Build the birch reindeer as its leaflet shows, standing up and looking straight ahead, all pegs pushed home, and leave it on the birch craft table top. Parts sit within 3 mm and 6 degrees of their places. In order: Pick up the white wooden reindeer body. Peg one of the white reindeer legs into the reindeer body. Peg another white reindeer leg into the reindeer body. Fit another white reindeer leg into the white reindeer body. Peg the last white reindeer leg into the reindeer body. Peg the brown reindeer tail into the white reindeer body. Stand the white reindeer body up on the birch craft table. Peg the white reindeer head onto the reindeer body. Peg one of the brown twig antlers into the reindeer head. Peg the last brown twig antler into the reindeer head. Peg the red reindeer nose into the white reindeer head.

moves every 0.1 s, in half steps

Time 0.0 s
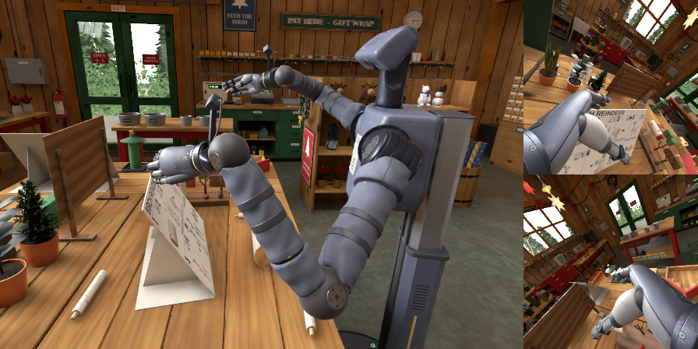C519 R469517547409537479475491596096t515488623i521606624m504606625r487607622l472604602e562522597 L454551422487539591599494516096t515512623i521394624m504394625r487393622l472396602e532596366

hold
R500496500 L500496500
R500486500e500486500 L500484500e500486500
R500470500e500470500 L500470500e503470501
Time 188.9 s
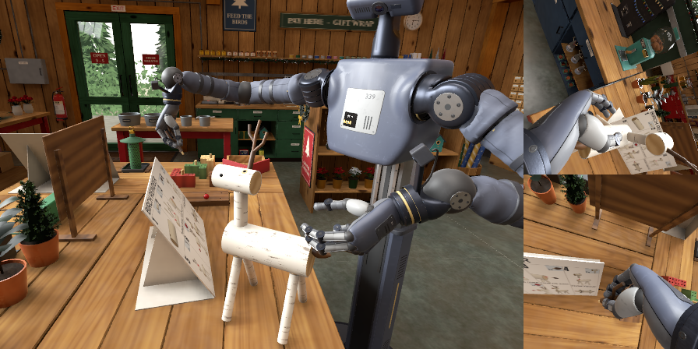C519 R428561506552581474418556510002t515537624i521552624m504555626r487549622l472550609e485523569 L526562374422516561545446571038t515479624i524426625m506426625r490460566l478460560e655555367

R475448415480454517500
R477450414479454519500
R479452413480454521500
R485454411483454522500
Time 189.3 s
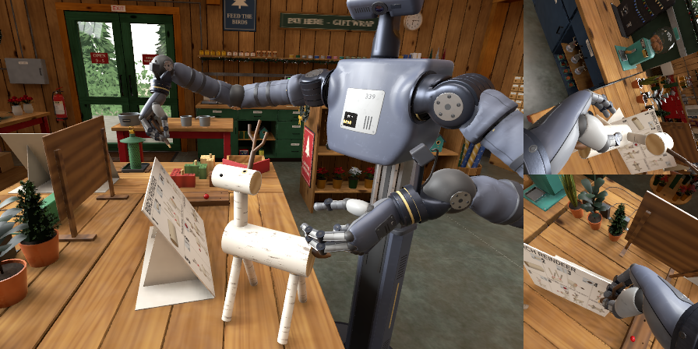C519 R423550487549585480414543472002t515537624i521552624m504555626r487549622l472550609e477526557 L526562374422516561545446571038t515479624i524426625m506426625r490460566l478460560e655555367

R493458414486456520500
R501462416488458519500
R509464416490462518500
R519468417491464517500
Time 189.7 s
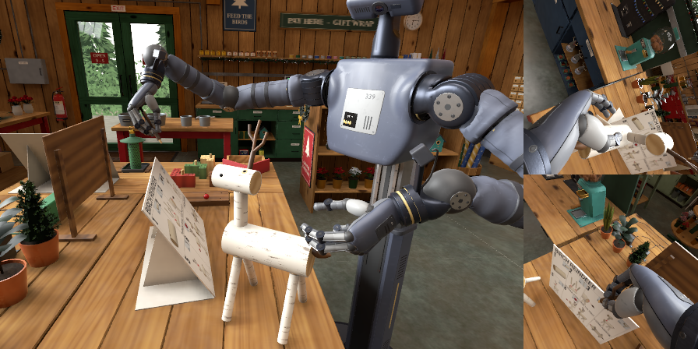C519 R424542468542590487423528442002t515537624i521552624m504555626r487549622l472550609e471526544 L526562374422516561545446571038t515479624i524426625m506426625r490460566l478460560e655555367

R527470419493466516500
R534474420496468514500
R541478420498470513500e486488453
R551482421501474513500
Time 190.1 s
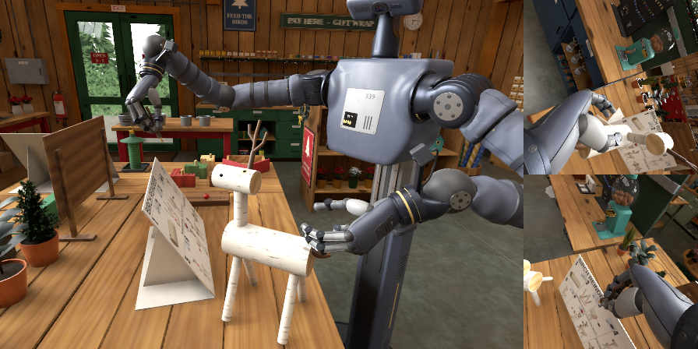C519 R432537451534594494437519425002t515537624i521552624m504555626r487549622l472550609e468525533 L526562374422516561545446571038t515479624i524426625m506426625r490460566l478460560e655555367

R559484423504476511500
R568488425506478510500
R575492426509480511500
R579494426511482510500
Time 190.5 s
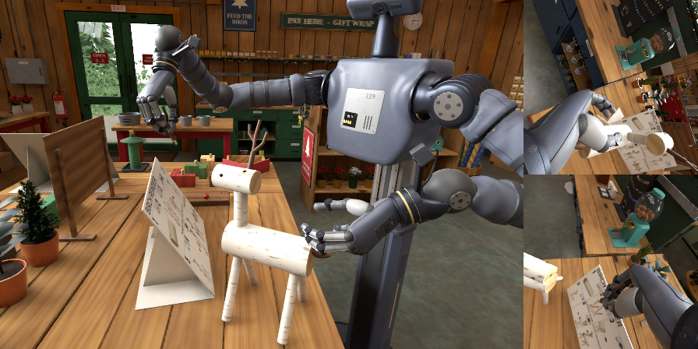C519 R447534435526596505449518416002t515537624i521552624m504555626r487549622l472550609e466524521 L526562374422516561545446571038t515479624i524426625m506426625r490460566l478460560e655555367

R582494426512482509500
R584494425512482509500
R584496425511484510500
R584494425511484510500
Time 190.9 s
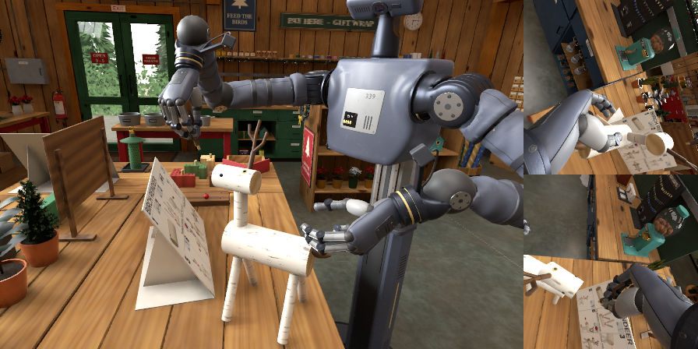C519 R465533419517597516458522412002t515537624i521552624m504555626r487549622l472550609e467521504 L526562374422516561545446571038t515479624i524426625m506426625r490460566l478460560e655555367

R583494428512484509500e515470415
R583496428512482509500
R583496428511482510500
R578500435510484508500e527460428 Le501500502
